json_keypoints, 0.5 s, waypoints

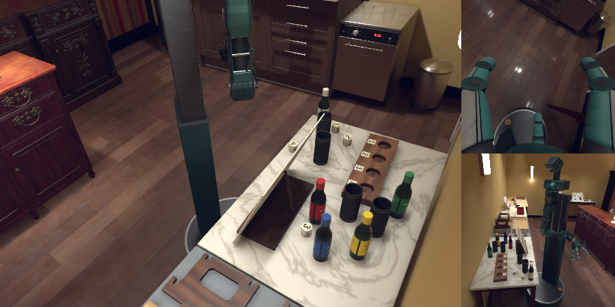R 145 388 215, 39 57 -72, 72 -68 -14, 148, tips 0 -84 153, 73 42 153, -73 42 153. Base. Camera -140 -1142 946, 10 76 -64, 98 -19 -7
{"arm": {"points": [98.3, 320.3, 301.8, 84.6, 445.3, 226.9, 205.7, 331.6, 202.9], "thumb": [0.0, -84.1, 152.5], "index": [72.7, 42.0, 152.6], "middle": [-72.7, 42.0, 152.6]}, "base": [0.0, 0.0, 0.000]}

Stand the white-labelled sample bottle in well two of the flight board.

{"arm": {"points": [144.9, 286.6, 328.1, 150.4, 399.7, 247.3, 239.2, 292.7, 226.0], "thumb": [0.0, -68.2, 152.8], "index": [58.0, 33.6, 153.0], "middle": [-58.0, 33.7, 153.0]}, "base": [-0.1, 0.0, 0.000]}
